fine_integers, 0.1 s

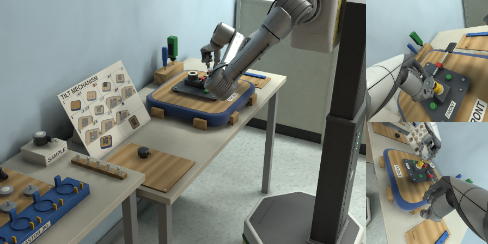R 404 -258 180, 0 1 -100, 76 65 1, 26, tips 15 29 134, 26 72 136, 7 72 135, -11 43 71. L 524 -21 186, 0 0 -100, -87 49 0, 19, tips 15 -26 134, 16 -75 135, 7 -48 68, -12 -47 60. Base. Camera -458 1999 1116, 43 -77 -48, -87 -49 0
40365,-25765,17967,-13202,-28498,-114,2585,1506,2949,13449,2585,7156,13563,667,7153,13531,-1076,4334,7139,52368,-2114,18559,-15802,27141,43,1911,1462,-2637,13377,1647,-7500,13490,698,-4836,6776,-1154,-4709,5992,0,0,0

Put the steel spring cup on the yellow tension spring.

40369,-25744,17976,-13202,-28504,-105,2645,1537,2891,13394,2585,7172,13567,666,7158,13528,-1074,4334,7149,52372,-2120,18574,-15803,27142,37,398,1265,-3656,13173,1733,-6547,13262,698,-4811,6777,-1157,-4716,5995,0,-6,-4
